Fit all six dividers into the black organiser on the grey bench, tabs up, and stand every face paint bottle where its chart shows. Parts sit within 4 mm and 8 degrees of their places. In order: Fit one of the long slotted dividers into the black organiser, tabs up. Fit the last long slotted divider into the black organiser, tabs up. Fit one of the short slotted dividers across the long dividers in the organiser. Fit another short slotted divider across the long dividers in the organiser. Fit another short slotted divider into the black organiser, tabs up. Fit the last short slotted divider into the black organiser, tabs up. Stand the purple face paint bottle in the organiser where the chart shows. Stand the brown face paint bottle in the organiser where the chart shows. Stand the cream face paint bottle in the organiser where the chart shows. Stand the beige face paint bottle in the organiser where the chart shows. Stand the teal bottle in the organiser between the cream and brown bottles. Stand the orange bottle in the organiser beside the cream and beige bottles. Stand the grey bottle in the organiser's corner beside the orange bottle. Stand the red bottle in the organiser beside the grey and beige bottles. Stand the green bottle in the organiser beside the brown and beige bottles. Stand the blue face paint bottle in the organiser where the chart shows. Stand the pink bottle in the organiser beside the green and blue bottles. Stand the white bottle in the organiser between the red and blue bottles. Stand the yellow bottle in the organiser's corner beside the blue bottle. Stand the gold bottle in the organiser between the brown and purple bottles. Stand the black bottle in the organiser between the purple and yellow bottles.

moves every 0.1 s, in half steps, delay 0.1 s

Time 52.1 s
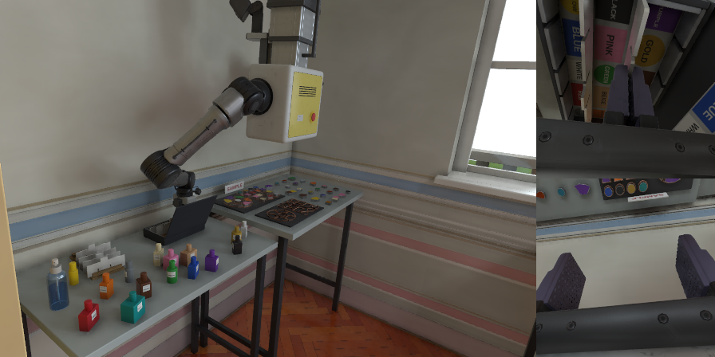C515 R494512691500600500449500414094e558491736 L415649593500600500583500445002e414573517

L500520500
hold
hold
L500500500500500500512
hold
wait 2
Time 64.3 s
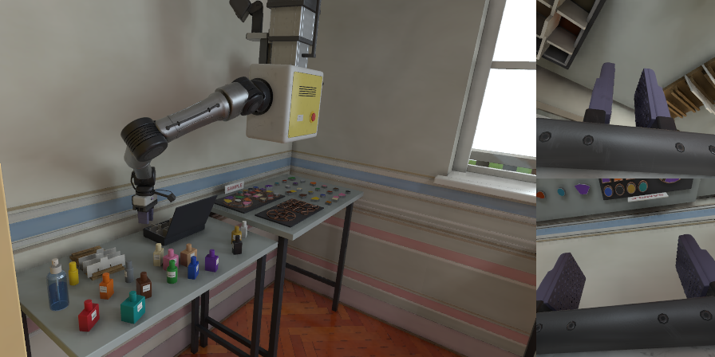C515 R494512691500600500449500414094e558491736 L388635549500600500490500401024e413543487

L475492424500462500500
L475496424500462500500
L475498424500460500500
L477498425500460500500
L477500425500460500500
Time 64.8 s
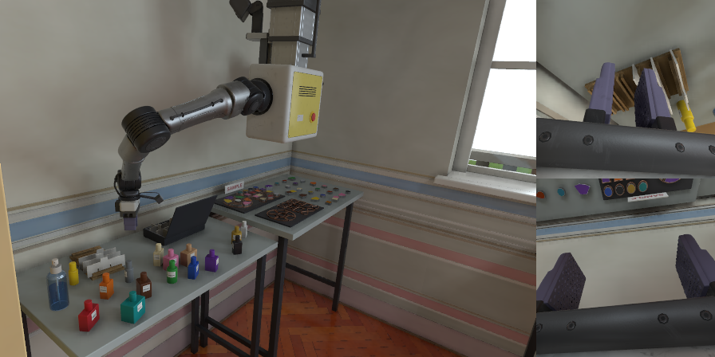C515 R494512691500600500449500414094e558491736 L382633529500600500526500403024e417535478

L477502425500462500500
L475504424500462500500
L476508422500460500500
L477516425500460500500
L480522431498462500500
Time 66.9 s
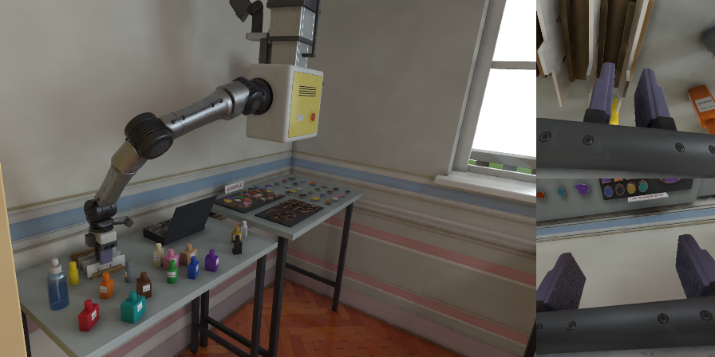C515 R494512691500600500449500414094e558491736 L372649498500600500576500435024e419539479

L500500500500500500476
hold
hold
hold
hold
hold
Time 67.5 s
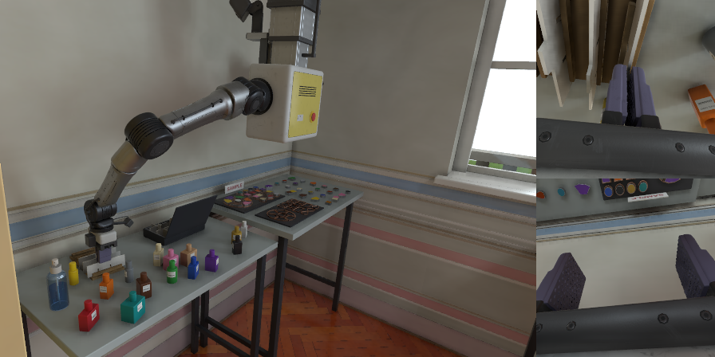C515 R494512691500600500449500414094e558491736 L372649498500600500576500435002e419539479

hold
hold
L500472500
L501444504500502500500
L503424519500512500500
L510424543500522500500
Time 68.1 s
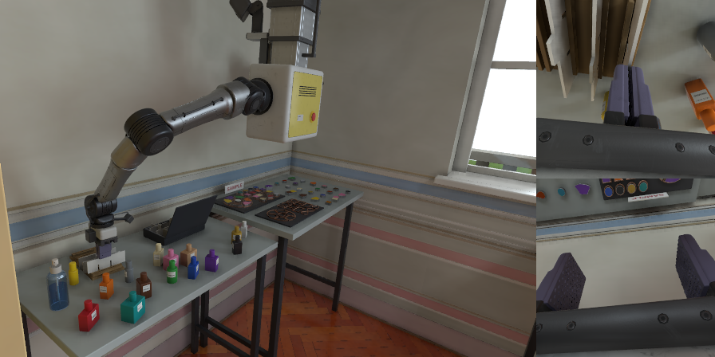C515 R494512691500600500449500414094e558491736 L372643498500600500575500434002e420534476

L522438569500530500500
L530456589500536498500
L534468600500538498500
L534476604502538500500
L534480604502538500500
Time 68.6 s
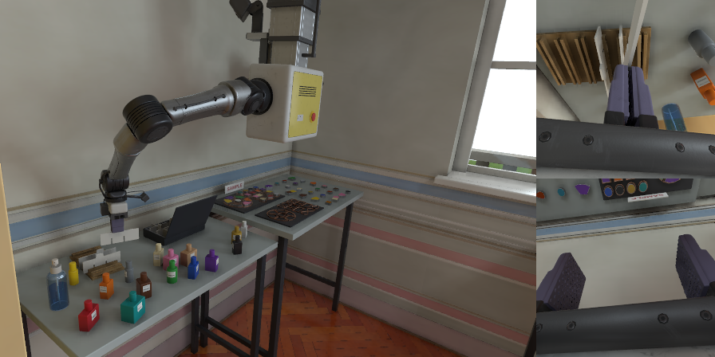C515 R494512691500600500449500414094e558491736 L378629517500600499554499416002e420527474

L536484602500536500500
L538488603500536500500
L540492603500538498500
L542498601500538498500e474542544
L545502600500538500500
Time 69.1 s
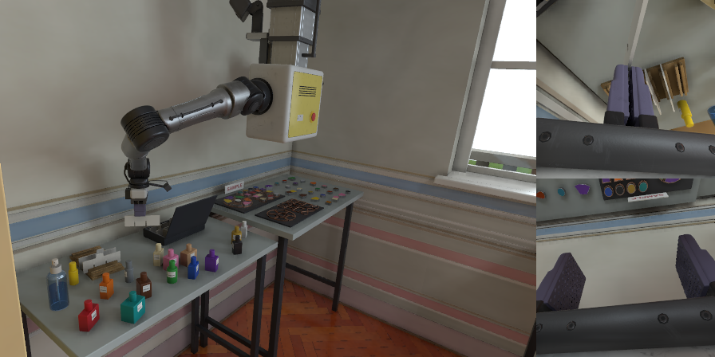C515 R494512691500600500449500414094e558491736 L388625544500600500523500403002e416535480

L547504600500538500500
L549506600500536500500
L549508599500536500500
L547510598500538500500
L547512598500538498500e477548579
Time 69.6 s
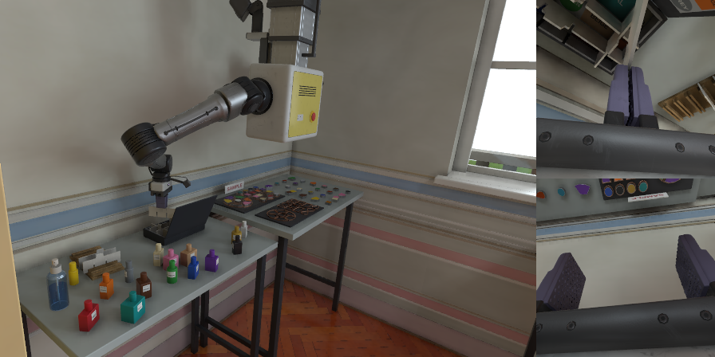C515 R494512691500600500449500414094e558491736 L400626570500600500489500401002e409549495

L547516598500536498500e480546586
L547522596502536500500e486546589
L546530592502536500500
L537540574500534500500
L525544551500528500500
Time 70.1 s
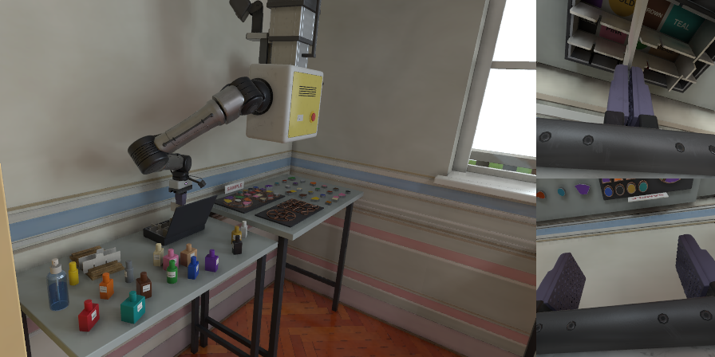C515 R494512691500600500449500414094e558491736 L412631596500600500456500410002e405562518

L514530525500516500500
L505512507
hold
hold
L500508498
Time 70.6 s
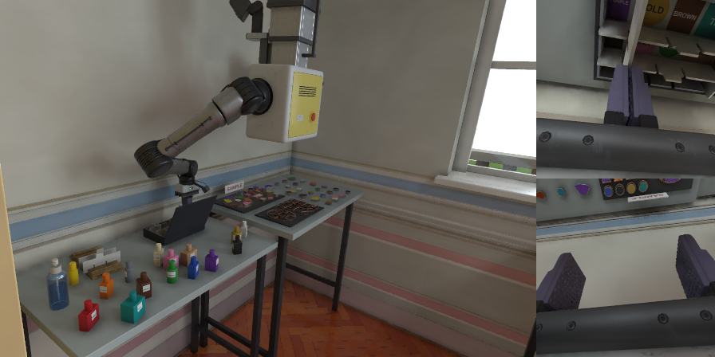C515 R494512691500600500449500414094e558491736 L416637603500600500445500417002e406566526

L500516498
L500520500
L500524500
L500532500
L500540500
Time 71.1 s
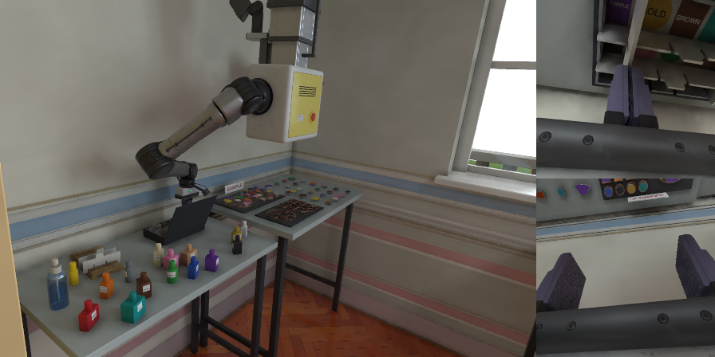C515 R494512691500600500449500414094e558491736 L416641603501600500445500417002e407568527

L500536500
L500526500
L498514500
hold
L500500500
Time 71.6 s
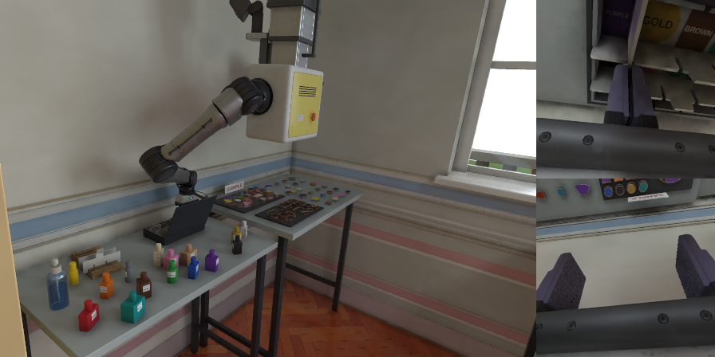C515 R494512691500600500449500414094e558491736 L416649603501600500445500417002e409571528

hold
L500500500500500500512
hold
hold
hold
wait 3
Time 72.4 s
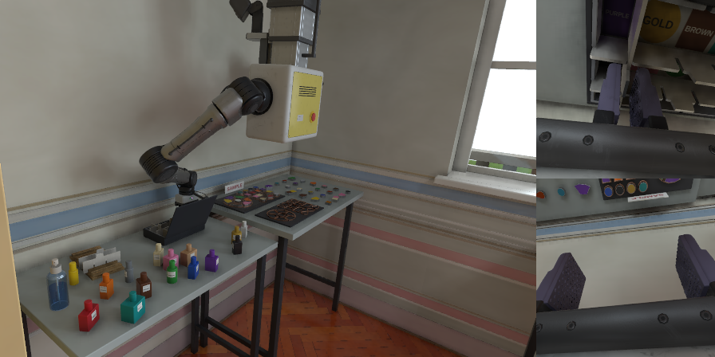C515 R494512691500600500449500414094e558491736 L416649603500600500445500417014e409571528

hold
hold
hold
hold
L497472493500496500510
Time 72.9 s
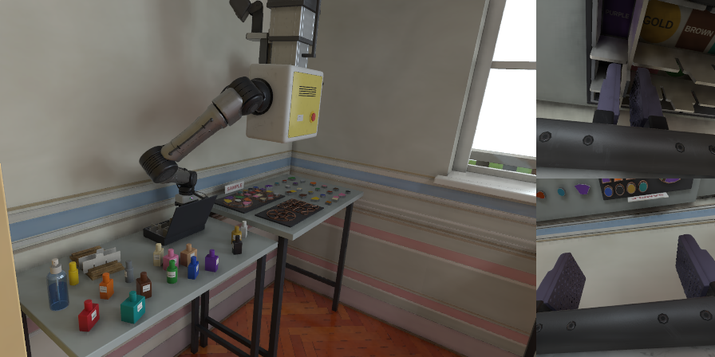C515 R494512691500600500449500414094e558491736 L416649603500600500445500417014e409571528

L493444484500490500500e485472473
L474440454500480500500e483460448
L459456427500470500500e491456425
L452472408500464500500
L451482403500464500500
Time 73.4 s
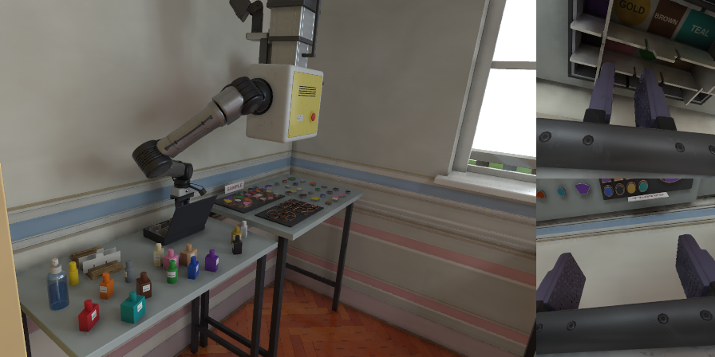C515 R494512691500600500449500414094e558491736 L411638594500600500457500410024e407564518

L449490403500464500500
L449492403500464500500
L449496403500464500500
L449498403500464500500
L449498403500466500500e512452445
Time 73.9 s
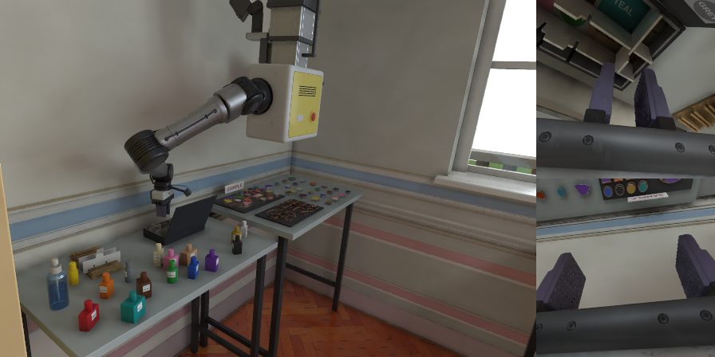C515 R494512691500600500449500414094e558491736 L398635569500600500489500401024e410552497

L449496403500466500500e511452453
L449496403500464500500
L449498403500464500500
L449500403498464500500
L446500405498464500500
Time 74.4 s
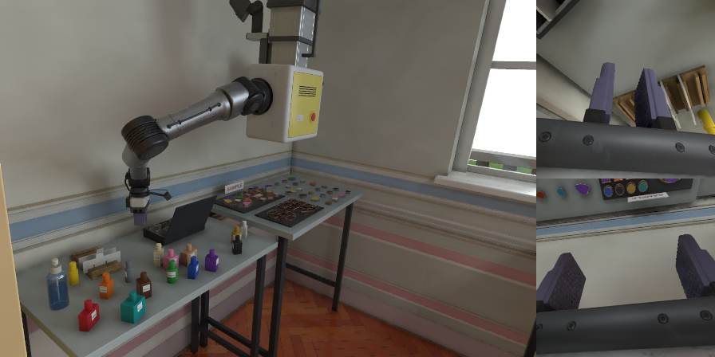C515 R494512691500600500449500414094e558491736 L384635543500600501521501402024e414541484

L448502405500466500500
L449504403500466500500
L449506403500464502500
L448510405500464502500
L448516405500466500500
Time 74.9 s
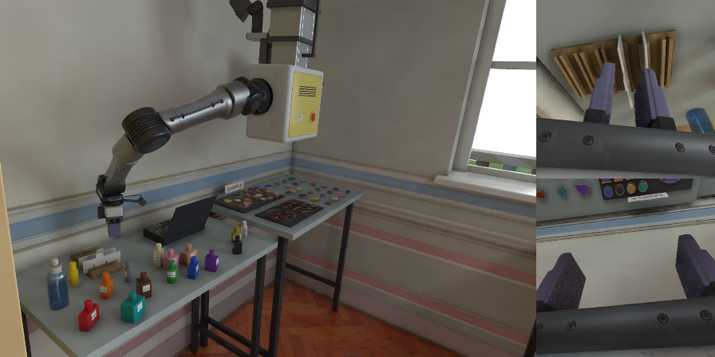C515 R494512691500600500449500414094e558491736 L370635518500600500551500414024e417535478

L452522410500466500500
L461534426500468500500
L473542448498474500500
L486532475498486500500
hold
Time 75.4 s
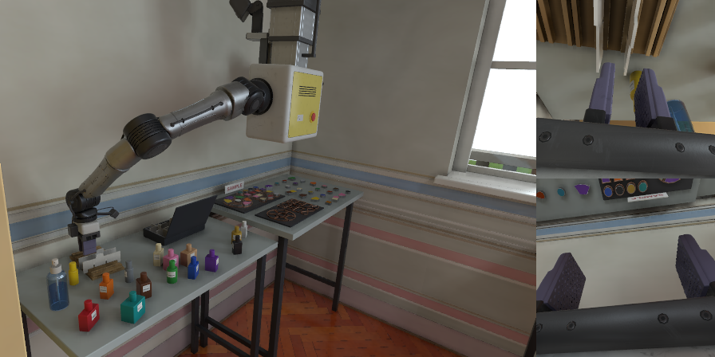C515 R494512691500600500449500414094e558491736 L359642496501600500574500433024e417541481

L500502500500500502500
hold
hold
L500518500e494510511
L500536500
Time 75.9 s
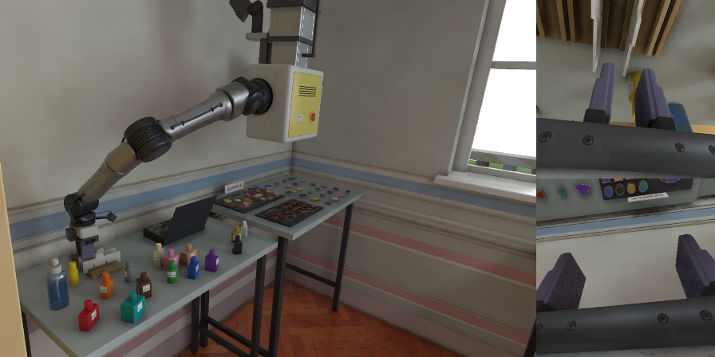C515 R494512691500600500449500414094e558491736 L359644496500600500575500434024e417542482

L502540502
L502532502
L500518500
L500506500
hold
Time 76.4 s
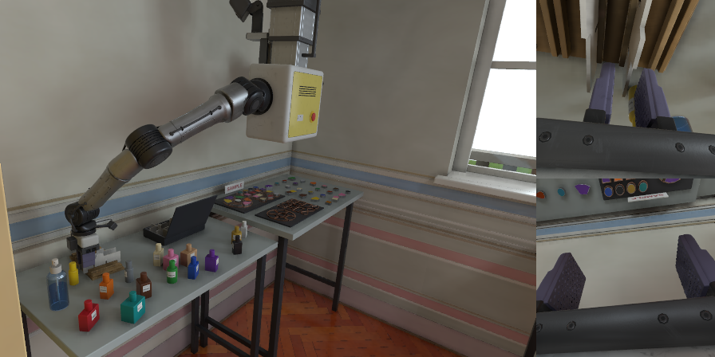C515 R494512691500600500449500414094e558491736 L359652496500600500575500434024e416548486

hold
hold
L500500500500500500476
hold
hold
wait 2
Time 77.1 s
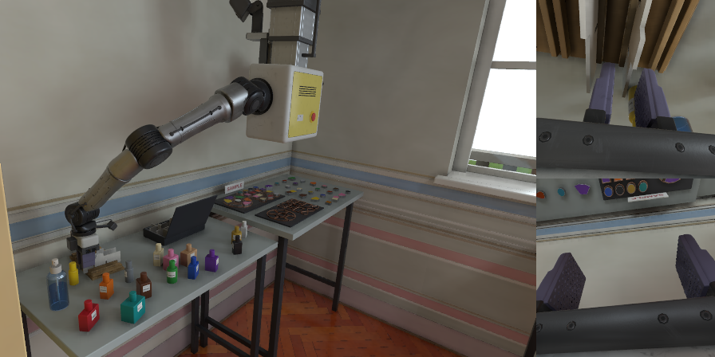C515 R494512691500600500449500414094e558491736 L359652496500600500575500434023e416548486

hold
hold
hold
hold
hold
L500474500
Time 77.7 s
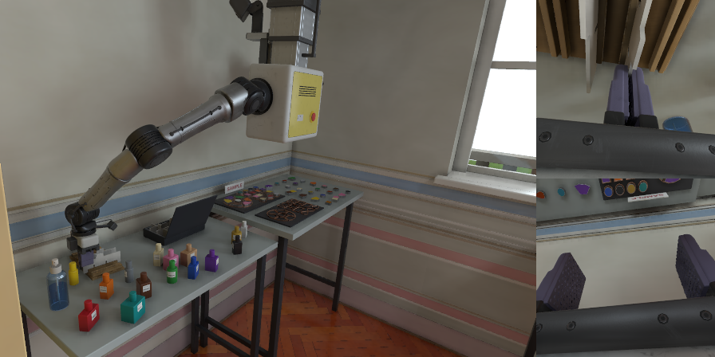C515 R494512691500600500449500414094e558491736 L359652496500600500575500434002e416548486

L502444502
L503422515500510500500
L512422537500522498500
L522438567500532498500
L531456587500536500500
